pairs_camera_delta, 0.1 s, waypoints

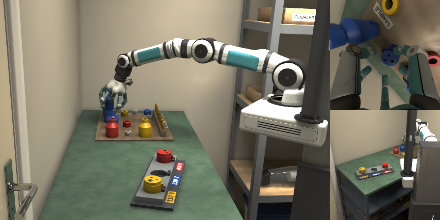R -276 -25 1814, -38 82 43, -3 45 -89, 75, tips 0 -45 146, 43 -14 147, 27 37 147, -27 37 146, -43 -14 147. Base. Camera 581, 4 -96 -27

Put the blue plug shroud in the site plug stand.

position x=+0 y=+3 z=+0 rotation rx=+0.1 ry=+0.0 rz=+0.2 grip=+1 thumb thumb_x=+0 thumb_y=+0 thumb_z=+0 index index_x=+0 index_y=+0 index_z=+0 middle middle_x=+0 middle_y=+0 middle_z=+0 ring ring_x=+0 ring_y=+0 ring_z=+0 little little_x=+0 little_y=+0 little_z=+0 | base forward=+0 left=+0 turn_left=+0.0
